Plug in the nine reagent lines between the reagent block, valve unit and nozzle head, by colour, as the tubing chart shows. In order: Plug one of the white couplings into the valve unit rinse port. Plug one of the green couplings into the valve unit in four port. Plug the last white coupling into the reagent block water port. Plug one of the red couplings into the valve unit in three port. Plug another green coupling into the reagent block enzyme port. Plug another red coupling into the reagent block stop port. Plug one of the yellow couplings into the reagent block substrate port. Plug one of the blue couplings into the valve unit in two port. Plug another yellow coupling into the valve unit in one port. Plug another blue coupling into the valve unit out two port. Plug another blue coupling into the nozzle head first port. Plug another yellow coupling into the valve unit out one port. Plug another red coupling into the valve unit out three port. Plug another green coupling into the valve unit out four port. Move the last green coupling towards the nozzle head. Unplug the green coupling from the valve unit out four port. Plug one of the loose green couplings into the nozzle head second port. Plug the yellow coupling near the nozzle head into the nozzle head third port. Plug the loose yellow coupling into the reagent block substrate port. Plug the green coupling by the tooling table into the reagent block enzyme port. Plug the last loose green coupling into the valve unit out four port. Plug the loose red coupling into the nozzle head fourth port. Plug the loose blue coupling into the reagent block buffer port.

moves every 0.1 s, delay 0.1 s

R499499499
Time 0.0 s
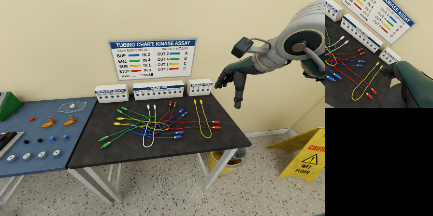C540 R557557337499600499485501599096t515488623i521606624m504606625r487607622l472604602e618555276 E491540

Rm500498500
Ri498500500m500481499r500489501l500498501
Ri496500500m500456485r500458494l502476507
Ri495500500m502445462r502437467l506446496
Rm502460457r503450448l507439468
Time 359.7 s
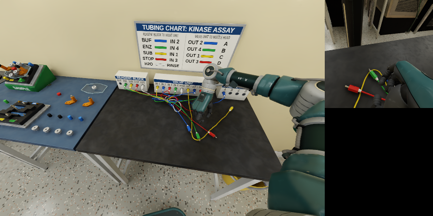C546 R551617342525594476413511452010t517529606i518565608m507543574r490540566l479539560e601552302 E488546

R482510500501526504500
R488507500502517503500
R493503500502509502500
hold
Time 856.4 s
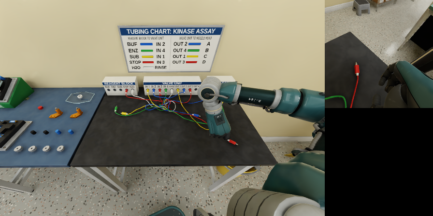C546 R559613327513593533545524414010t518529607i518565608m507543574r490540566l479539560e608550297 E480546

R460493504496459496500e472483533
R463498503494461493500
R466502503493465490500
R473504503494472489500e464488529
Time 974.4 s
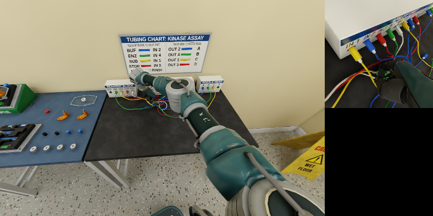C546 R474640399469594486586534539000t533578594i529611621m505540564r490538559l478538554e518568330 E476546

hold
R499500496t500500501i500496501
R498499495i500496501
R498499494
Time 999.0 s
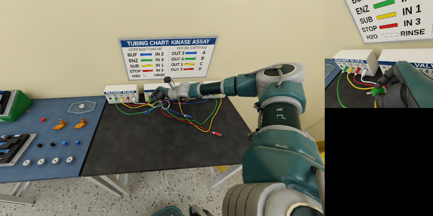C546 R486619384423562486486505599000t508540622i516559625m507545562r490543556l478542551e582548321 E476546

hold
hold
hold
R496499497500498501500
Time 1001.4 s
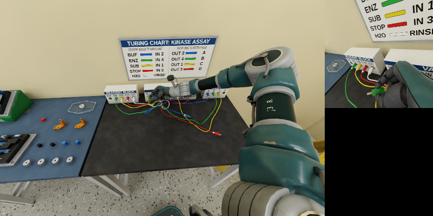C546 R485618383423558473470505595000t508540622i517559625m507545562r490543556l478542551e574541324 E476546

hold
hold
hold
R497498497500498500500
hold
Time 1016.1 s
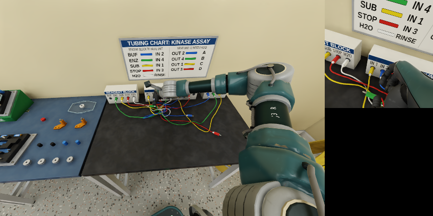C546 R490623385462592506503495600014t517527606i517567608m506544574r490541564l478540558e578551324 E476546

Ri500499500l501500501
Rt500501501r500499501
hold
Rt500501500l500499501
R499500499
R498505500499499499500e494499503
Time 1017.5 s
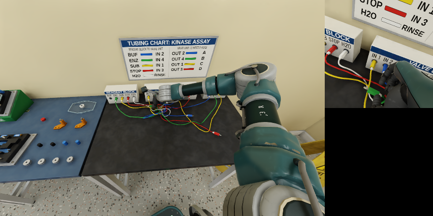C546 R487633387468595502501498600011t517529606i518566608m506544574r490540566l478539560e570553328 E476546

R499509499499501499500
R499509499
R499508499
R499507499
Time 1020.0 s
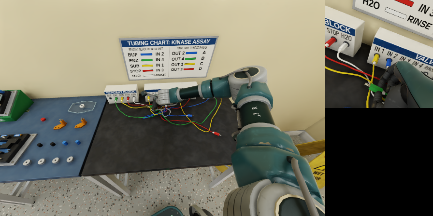C546 R487640387469595501502500600001t518534606i519557608m507544568r490540560l479539554e568556329 E476546

Rt500497501i500502500
Rt500497501i500502499
Rt500495500i499506499m500500501r500500501l500500501
Rt500497500m500500503r500500502l500500502
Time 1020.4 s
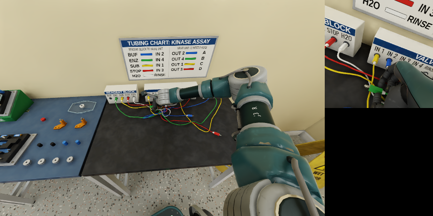C546 R487640387469595501502500600006t518531607i519560608m507544569r490540561l479539555e568556329 E476546

R500499499i499504500m500500504
Rr500500502l500500502
Rm500500502r500500502
Rr500500502l500500502
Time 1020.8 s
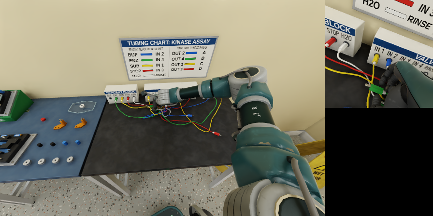C546 R487640387469595501502500600011t518528607i517565608m507544573r490540564l478539558e568556329 E476546

R499499499501500499500
R499500498507500499500r500501501
R499500498513500499500
R500500497515500499500
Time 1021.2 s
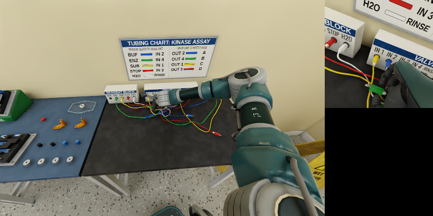C546 R487640387470595510502490600011t518528607i517565608m507544574r490540565l478539559e569558328 E476546

R499499498515500499500
R498499498511500500500
R498499499506500500500
hold
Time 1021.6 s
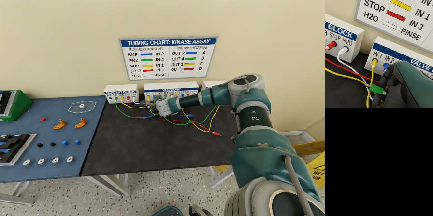C546 R487639388471592525502475597011t518528607i517565608m507544574r490540566l478539559e570562328 E476546

hold
hold
R500501498499500500500
R500502498498500500500
hold
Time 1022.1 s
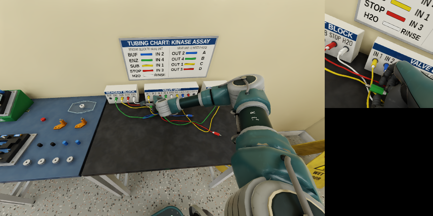C546 R487640388471593524502476597011t518528607i517565608m507544574r490540566l478539559e570562328 E476546

hold
hold
Rt500505500i501495500
hold
Ri500495500
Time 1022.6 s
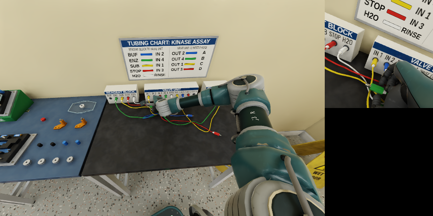C546 R487640388471593523502476597007t518531607i518563608m507544574r490540566l478539559e570562328 E476546

Ri500495500
Rt499501500i500495500
Rt499498500i500499500
Rt500506496i501494496m500500499r500500499l501500499
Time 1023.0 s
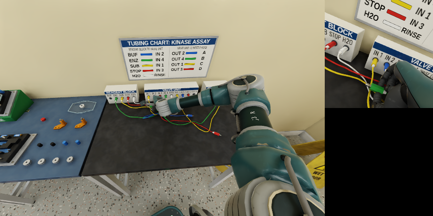C546 R487640388471593523502476597003t518533607i518558608m507544574r490540566l478539559e570562328 E476546

Rt502515491i503487491m500500497r500500497l501500497
Rt503520488i504483488
Rt503517490m500500497r500500497l501500497
Rt503518490i504482489m500500497r500500497
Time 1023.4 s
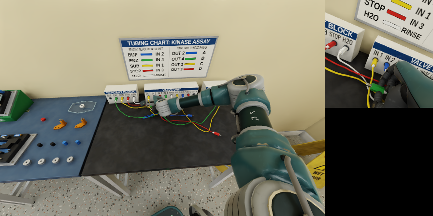C546 R487640388471593523502476597000t518536604i519557606m507544571r490540563l479539556e570562328 E476546

R499499499m500500497l500500498
Rt502518491m500500497r500500497l500500498
Rm500500497l500500498
Rt502518490i504481488m500500497r500501497l500501498
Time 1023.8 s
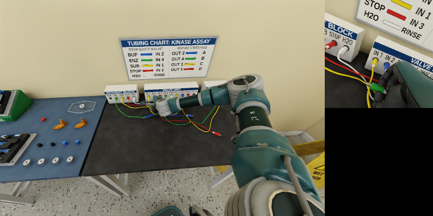C546 R487640388471593523502476597000t518536605i519557607m507544567r491540559l479539554e570562328 E476546

R499497499499499501500
R499494499497497503500i504481487m500500497l500501499
R499491499496497505500t503518490m500501498r499501499l500501499
R499490499496497505500
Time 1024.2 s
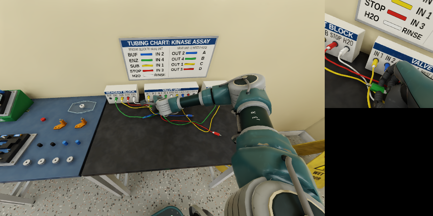C546 R487639388468592520500479598000t517536605i519557608m507544564r491541557l479540552e572561327 E476546

R499490498495496505500
R499490499495496505500r500501499l500501499
R499490499495496506500
R497490498494494508500
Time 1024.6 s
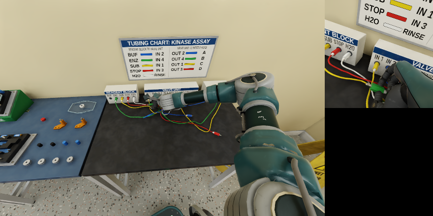C546 R486635387460591512496486599000t518536605i519557608m507545563r490542556l478542551e575558326 E476546

R496489498493492509500
R496489498493492508500
R495488498493492508500e501489499
R495489498492492508500
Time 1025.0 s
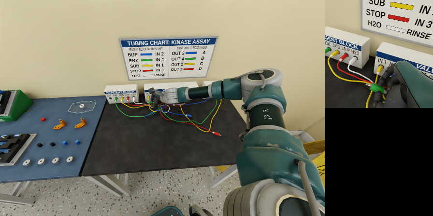C546 R484631386448586498487495599000t517536605i519557608m507545563r490542556l478542551e576554325 E476546

R496490498494494507500
hold
R498498498t503519489i504480487r500501500
hold
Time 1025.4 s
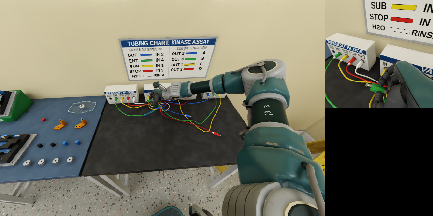C546 R483628386442581488480500598000t517536605i519557608m507545563r490542556l478542551e574549325 E476546

hold
R497499496499498501500e497498501
R496498496498497502500e494494502
R496498497498497503500e493496503
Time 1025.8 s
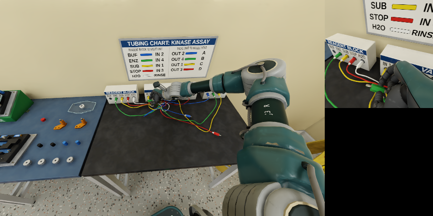C546 R483627386441580486479501598000t516536605i519557608m507545563r490543556l478542551e574548326 E476546

R495498496498497503500
R496498496
hold
hold
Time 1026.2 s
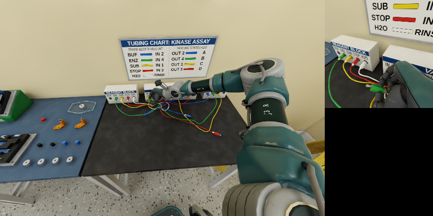C546 R482626386439577483475502597000t516536605i519557608m507545563r490543556l478542551e574549325 E476546

hold
R495499495500498499500
R494498495500497498500
R494498495500497497500
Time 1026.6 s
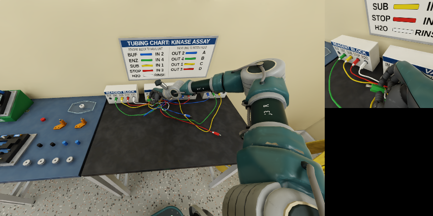C546 R482626386440578482474502597000t516536605i519557608m507545563r490543556l478542551e574550325 E476546

R494497495500497498500
R495498495500497498500
hold
hold
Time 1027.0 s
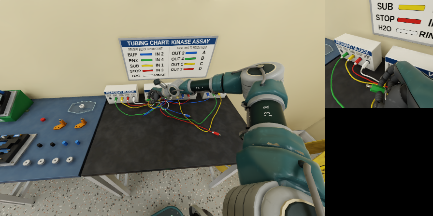C546 R481626386442579480471503596000t516536605i518557608m507545563r490543556l478542551e574552325 E476546

R496499496500500500500
hold
hold
hold
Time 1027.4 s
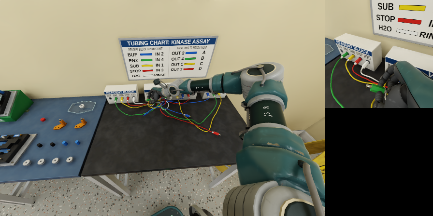C546 R481626386442579480471503596000t516536605i518557608m507545563r490543556l478542551e574552325 E476546

hold
R496499495500498498500
R495499495501496497500
R495498495501496496500
R495498495501496496500
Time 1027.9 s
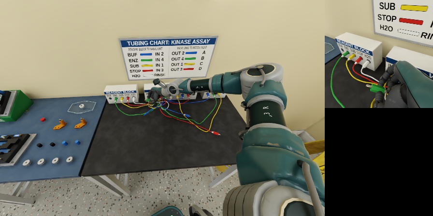C546 R481626386445581479468503595000t516536605i518557608m507545563r490543556l478542551e574552326 E476546

hold
hold
hold
hold
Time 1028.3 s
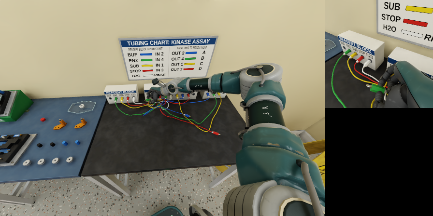C546 R481626385447582478466503594000t516536605i518557608m507545563r490543556l478542551e574552326 E476546

hold
hold
hold
hold
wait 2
